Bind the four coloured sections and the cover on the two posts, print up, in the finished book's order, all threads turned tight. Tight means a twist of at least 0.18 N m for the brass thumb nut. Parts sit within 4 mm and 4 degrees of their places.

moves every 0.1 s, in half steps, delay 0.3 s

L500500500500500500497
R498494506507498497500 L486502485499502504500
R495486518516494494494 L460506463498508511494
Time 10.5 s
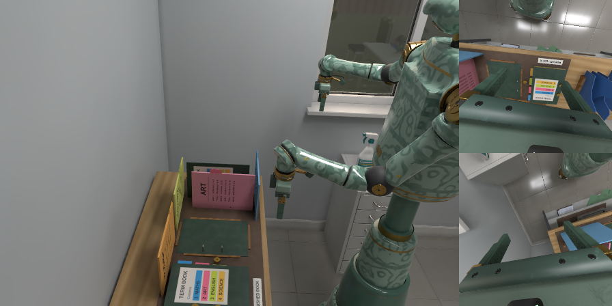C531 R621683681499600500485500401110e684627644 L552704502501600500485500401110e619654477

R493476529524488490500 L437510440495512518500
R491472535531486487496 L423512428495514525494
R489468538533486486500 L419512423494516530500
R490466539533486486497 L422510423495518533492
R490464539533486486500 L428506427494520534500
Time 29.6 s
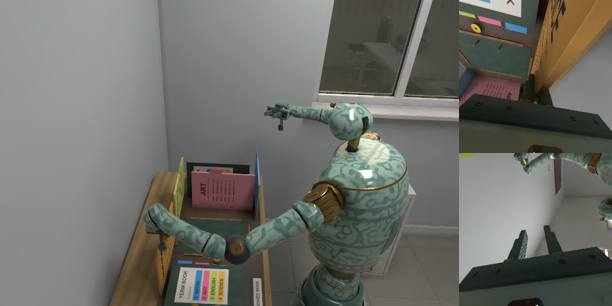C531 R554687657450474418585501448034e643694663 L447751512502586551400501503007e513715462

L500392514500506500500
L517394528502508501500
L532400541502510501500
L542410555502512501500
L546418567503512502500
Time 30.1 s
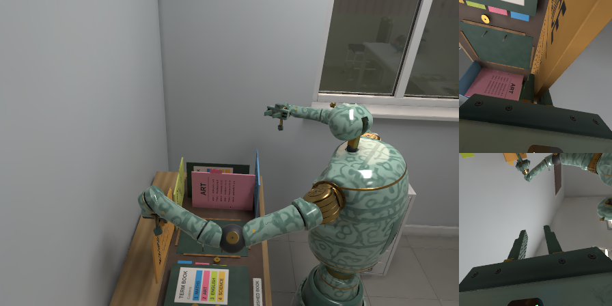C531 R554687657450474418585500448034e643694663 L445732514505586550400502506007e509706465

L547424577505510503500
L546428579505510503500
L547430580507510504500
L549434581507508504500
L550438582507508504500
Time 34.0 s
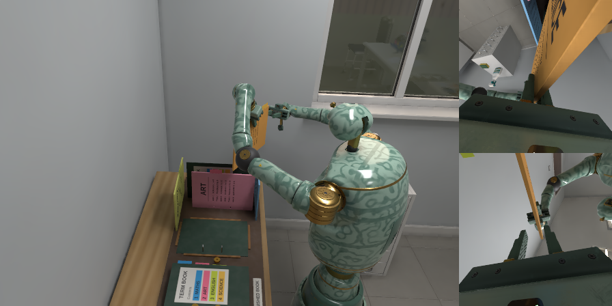C531 R554687657450474418585500448034e643694663 L532684620526586543415500552007e523676536

R483472454
R472468438
R465470430
R462476435
R466480443
R474484456
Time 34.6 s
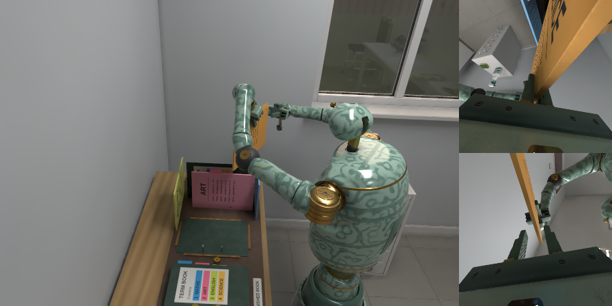C531 R551682649449473418585501447034e644692663 L532684620526586543415500552007e523676536

R482486466
R490492479
hold
hold
R502500501500502500466
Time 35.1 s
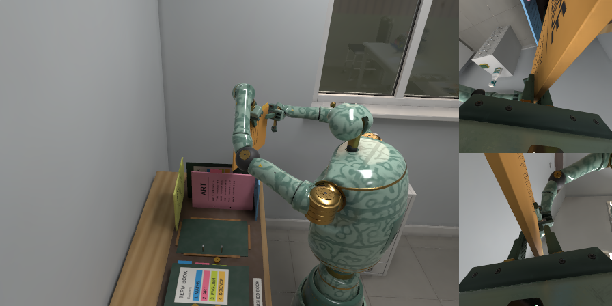C531 R543678636449473418585501447034e641690663 L532684620526586543415500552007e523676536

hold
hold
R501498498
hold
hold
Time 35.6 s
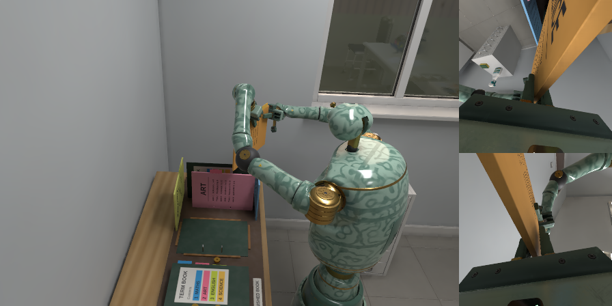C531 R542677635449474418584501446007e641690663 L532684620526586543415500552007e523676536

L501498498501502503527
hold
hold
L501500498500500500500
hold
hold
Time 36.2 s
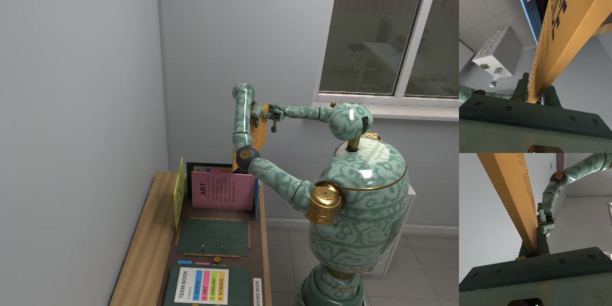C531 R542678635448474418584501446007e641690663 L532684620526587543415500553034e523675537

hold
L493470486
L484440470
L476416457
L472412452502498501500
L464414447509498504500
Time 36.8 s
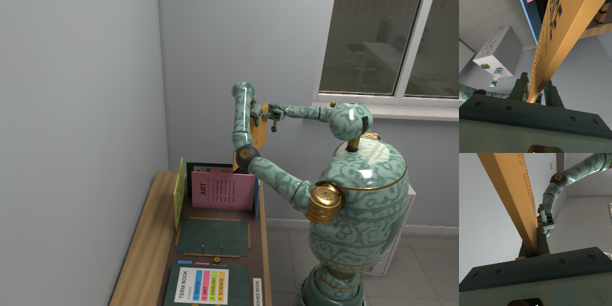C531 R542678635448475418584501446007e641690663 L531680619527587543415500553034e523674536

L458428438519496508500
Re500504500 L451454423525496510500e447524425
L448482412529496510500
L452508407528498509500
L458524404524500507500
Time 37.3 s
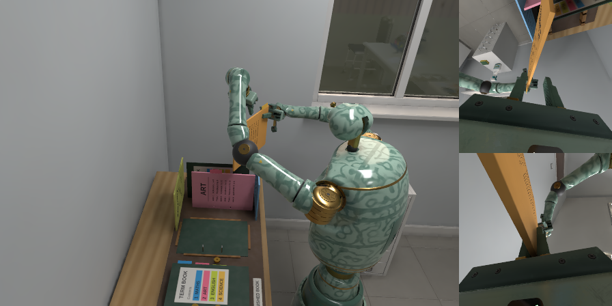C531 R542678635448475418584501446007e641690663 L521660605522583551414492550034e519663526

L467538405519502503500
R502496497496500502500 L475552408518502502500e475590408
R506494494487500498500 L482564413513504502500e487594412
R509492490477500492500 L486572418511504502500e498592414
R515492486469500489500 L491576421509504501500e509588415
